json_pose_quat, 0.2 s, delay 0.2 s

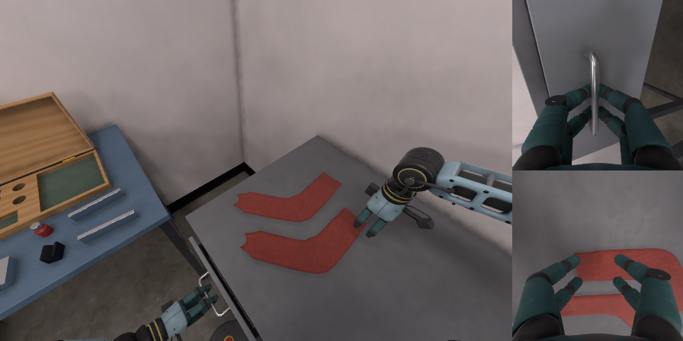R 386 -315 291, 0 0 -100, -64 76 0, 45, tips 18 -31 131, 19 31 131, -19 31 131, -19 -31 131. L 241 139 106, 60 -72 -35, -22 27 -94, 0, tips 19 3 131, 19 -9 132, -19 -9 132, -19 4 131. Base. Head 0 49. Camera 131 -1 801, 66 0 -75, 0 -100 0
{"right": {"position": [0.386, -0.315, 0.291], "rotation": [0.002, 0.343, -0.939, 0.001], "gripper": 0.045, "thumb": [0.018, -0.031, 0.131], "index": [0.019, 0.031, 0.131], "middle": [-0.019, 0.031, 0.131], "ring": [-0.019, -0.031, 0.131]}, "left": {"position": [0.241, 0.139, 0.106], "rotation": [0.194, -0.276, 0.773, -0.538], "gripper": 0.000, "thumb": [0.019, 0.003, 0.131], "index": [0.019, -0.009, 0.132], "middle": [-0.019, -0.009, 0.132], "ring": [-0.019, 0.004, 0.131]}, "base": [0.000, 0.000, 0.000], "head": [0.000, 0.851]}

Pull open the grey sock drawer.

{"right": {"gripper": 0.046}, "left": {"position": [0.211, 0.175, 0.105], "rotation": [0.194, -0.276, 0.772, -0.538], "thumb": [0.019, -0.025, 0.112], "index": [0.019, 0.031, 0.101], "middle": [-0.019, 0.030, 0.101], "ring": [-0.019, -0.034, 0.100]}, "base": [0.000, 0.000, 0.001]}
